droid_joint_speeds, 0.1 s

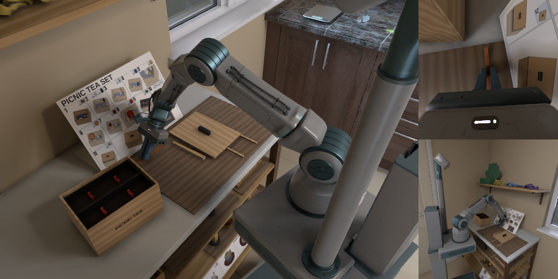R joints -23 57 -15 87 -116 -52 -131, 612 254 24, -5 54 -84, 99 13 3, 9. Torso joints 597. Base. Camera -226 583 892, 59 -44 -68, -62 -78 -3

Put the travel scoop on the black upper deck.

[0.00, 0.00, 0.00, 0.00, 0.00, 0.00, 0.00, 1.00, 0.000, 0.000, 0.000, 0.00]
